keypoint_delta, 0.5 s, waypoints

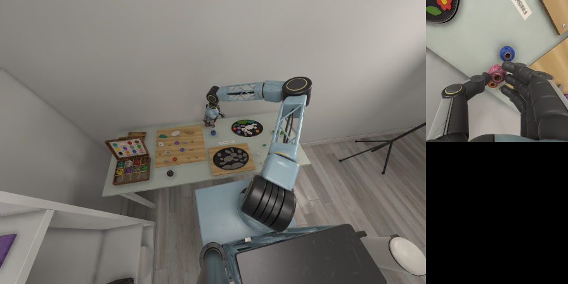R -5 879 760, -4 100 4, -63 0 -78, 29, tips 0 -26 176, 30 18 177, 0 27 179, -30 20 177. Base. Head -12 57. Camera 988, 0 84 54, 100 0 0

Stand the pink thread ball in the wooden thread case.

R346473372494500484513500507t500506498i500500500m500493498r500500499 B500500500
